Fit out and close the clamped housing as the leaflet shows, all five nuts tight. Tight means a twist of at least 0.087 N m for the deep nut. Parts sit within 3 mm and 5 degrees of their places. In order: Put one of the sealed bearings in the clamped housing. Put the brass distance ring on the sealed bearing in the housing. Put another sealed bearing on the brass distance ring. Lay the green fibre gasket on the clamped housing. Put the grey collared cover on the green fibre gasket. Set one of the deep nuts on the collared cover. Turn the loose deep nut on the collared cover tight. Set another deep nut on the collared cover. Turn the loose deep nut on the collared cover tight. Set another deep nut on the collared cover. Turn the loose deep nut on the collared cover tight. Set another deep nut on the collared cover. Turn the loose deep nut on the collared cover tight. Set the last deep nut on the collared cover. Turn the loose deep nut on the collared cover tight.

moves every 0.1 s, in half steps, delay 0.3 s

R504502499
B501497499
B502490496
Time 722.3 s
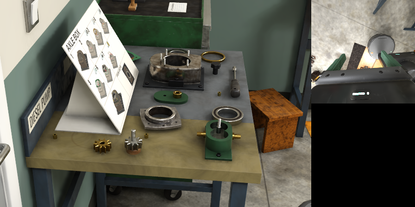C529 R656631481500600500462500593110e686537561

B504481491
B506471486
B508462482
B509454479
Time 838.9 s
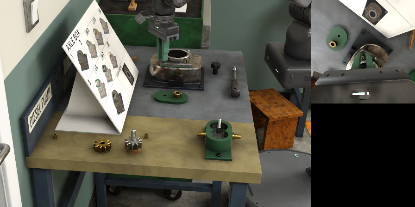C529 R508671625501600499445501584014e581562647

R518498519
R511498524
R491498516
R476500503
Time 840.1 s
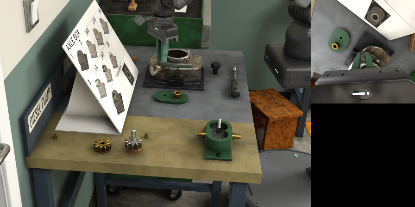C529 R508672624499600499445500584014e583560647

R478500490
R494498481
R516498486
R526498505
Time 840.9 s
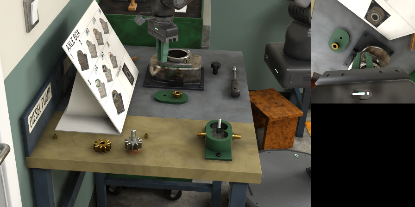C529 R508672624499600500445500584014e583560647

R478498490
R494500481
R516500486
R526498505
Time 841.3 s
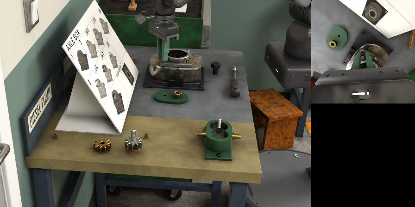C529 R508671625501600500445501584014e581562647

R516496519
R512496528
R497496517
R476500503
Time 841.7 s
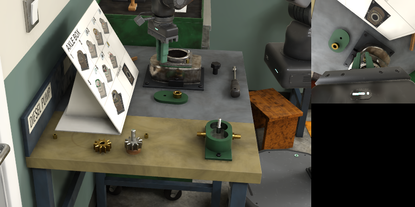C529 R509672625499600500445500584013e583560647

R478500490
R494500481
R516500486
R526498505
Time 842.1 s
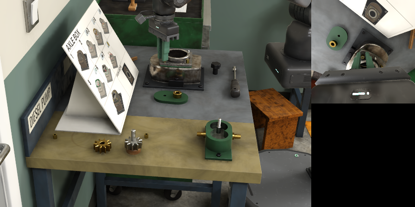C529 R508671625501600500445501584014e581562647

R518496517
R510496518
R504496511
hold
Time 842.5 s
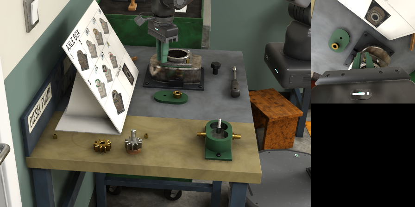C529 R509672624499600500445500584014e583560647

hold
hold
hold
R501498506500486500500
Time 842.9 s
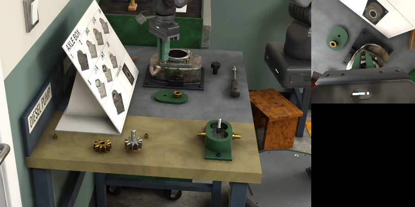C529 R509671625500600500445500584013e583561647

R500498510500472500500
R490498502500468500500
R482498492500470502500
R492498483500474502500
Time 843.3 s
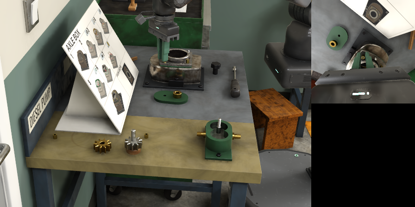C529 R509671626500600500439500580014e583561648

R513498483500480502500
R526498499500488500500
R520496518
R506498527
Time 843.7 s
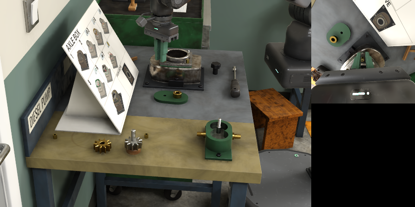C529 R508672623500600500424500565013e582562646

R498498529
R485496507
R478498490
R490500484
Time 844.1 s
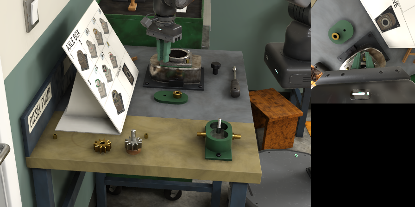C529 R509672625500600500422500562013e583560648

R511500485
R524498499500500502500
R520496518
R506498529
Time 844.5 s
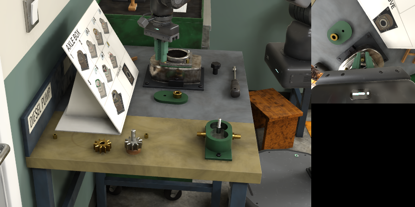C529 R508672623501600500422501563013e582562646

R498498529
R485496507
R477498488
R490498482
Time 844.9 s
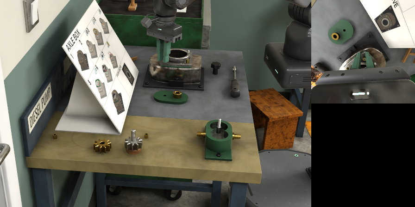C529 R510672626500600499422500562014e583560648

R511498483
R523498501
R518496519
R506498529
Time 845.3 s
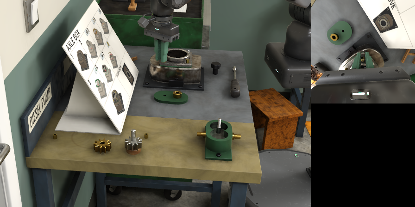C529 R508672623501600500422500563013e582562646

R500498529
R485496505
R477498488
R490500482
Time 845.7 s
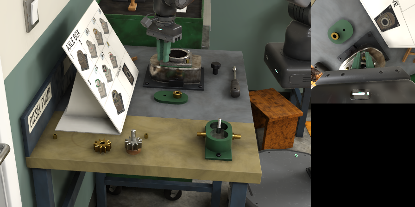C529 R510671626500600499422500563014e583560648

R511500483
R525498501
R518496519
R506498529
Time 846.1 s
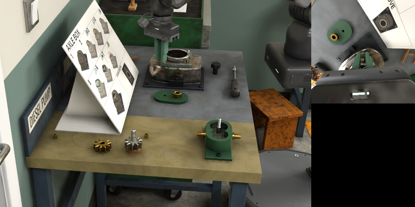C529 R509672623501600500422500563013e582562646

R498498529
R488496511
R477498488
R490498482
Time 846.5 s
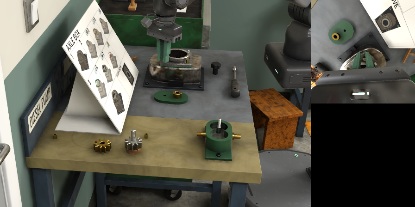C529 R510672626500600499422500563014e583560648

R511500483
R523498501
R518496519
R506498529
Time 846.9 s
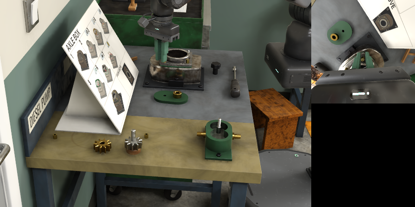C529 R509672623500600500422500563013e582561646

R500498529
R485496505
R477498488
R490500482
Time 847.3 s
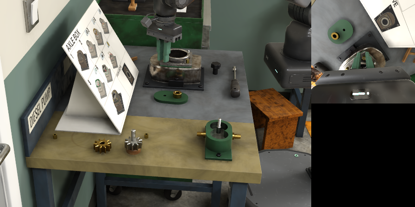C529 R510672626500600500422500562013e583560648

R511500483
R525498501
R518496519
R510498527
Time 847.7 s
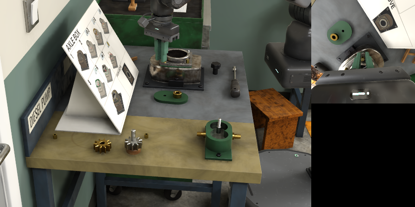C529 R508672623501600500422500563013e582562646

R508498527502502498487
hold
hold
hold
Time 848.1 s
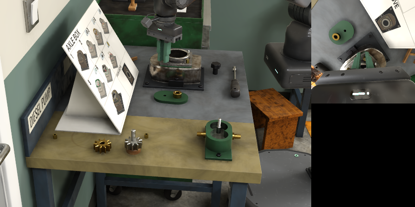C529 R509672623498600499422500562013e584560647

R503498504502502498500
R501498504502516498500
R501498504502530500500
R501498504500536500500
